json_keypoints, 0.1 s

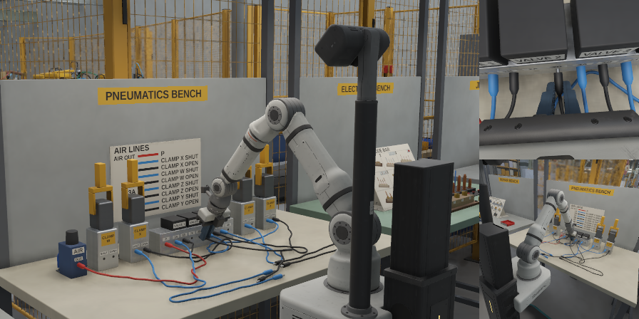R 697 26 48, 47 0 -88, 2 -100 1, 12. Base. Camera -955 1321 633, 74 -65 -15, -66 -75 0
{"arm": {"points": [640.7, 25.3, 154.0, 697.0, 42.0, 48.2, 697.8, 9.8, 48.4]}, "base": [0.0, 0.0, 0.000]}

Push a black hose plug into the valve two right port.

{"arm": {"points": [641.5, 25.1, 154.2, 698.7, 35.6, 48.7, 699.2, 15.6, 48.9]}, "base": [0.2, 0.0, 0.000]}
